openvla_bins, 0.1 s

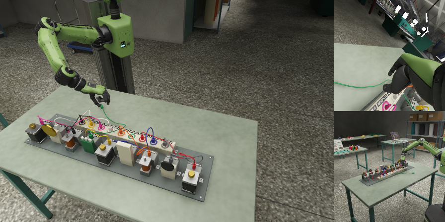R -324 -38 1043, 14 78 61, 97 -25 9, 17, tips 15 24 125, 15 69 125, 7 44 74, -10 40 66. Base. Camera 796, -1 -75 -66

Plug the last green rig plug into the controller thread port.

122 127 144 143 114 129 45 128 128 128 128 128 128 128 128 128 128 128 128 128 128 128
